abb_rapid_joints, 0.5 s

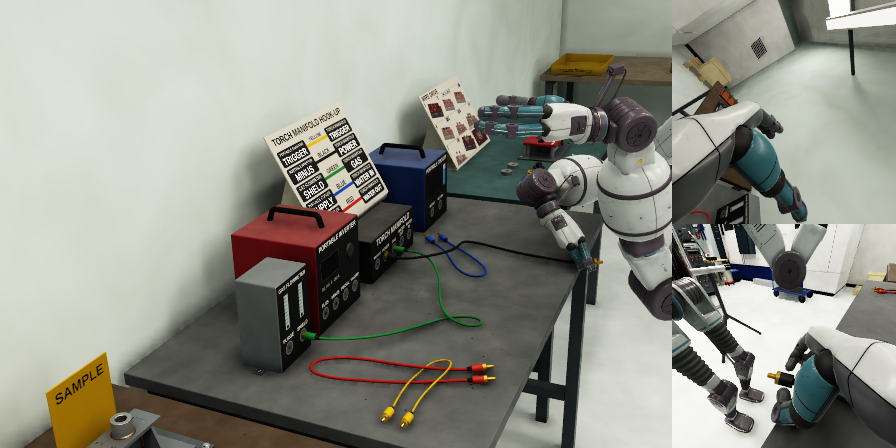R joints 29 44 -34 110 91 -91 -37, 383 -161 -5, -52 -1 -85, 1 100 -2, 19, tips 24 31 133, 25 86 135, 8 54 93. L joints 45 -3 20 133 -2 -66 80, 693 376 547, 95 -31 10, -31 -95 -2, 119, tips 21 14 152, 30 -130 154, 6 -130 154. Torso joints 537. Base. Camera 834 1803 881, 10 -93 -36, -99 -9 -4
T_ROB_R: MoveAbsJ [29.4,44.0,-34.4,110.2,90.7,-90.8,-37.4], vmax, fine, tool0;
T_ROB_R: g_MoveTo 18.7;
T_ROB_R: Set_thumb [23.9,30.9,132.8];
T_ROB_R: Set_index [25.3,86.0,135.1];
T_ROB_R: Set_middle [8.4,54.0,92.6];
T_ROB_L: MoveAbsJ [45.1,-3.4,20.5,132.6,-1.8,-65.6,79.8], vmax, fine, tool0;
T_ROB_L: g_MoveTo 119.0;
T_ROB_L: Set_thumb [21.4,13.6,151.9];
T_ROB_L: Set_index [29.9,-129.6,153.6];
T_ROB_L: Set_middle [5.8,-130.1,154.5];
Set_torso [536.9];
Set_base [0.0,0.0,0.0];

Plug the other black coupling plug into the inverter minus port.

T_ROB_R: MoveAbsJ [29.3,44.0,-34.5,109.9,90.5,-90.7,-37.7], vmax, fine, tool0;
T_ROB_R: g_MoveTo 16.4;
T_ROB_R: Set_thumb [23.8,33.9,133.1];
T_ROB_R: Set_index [25.3,83.0,135.1];
T_ROB_R: Set_middle [8.4,54.0,92.7];
T_ROB_L: MoveAbsJ [45.1,-3.4,20.4,132.5,-1.8,-65.6,79.8], vmax, fine, tool0;
T_ROB_L: Set_thumb [21.4,13.5,151.9];
T_ROB_L: Set_index [30.0,-129.5,153.6];
Set_base [0.0,0.1,0.0];
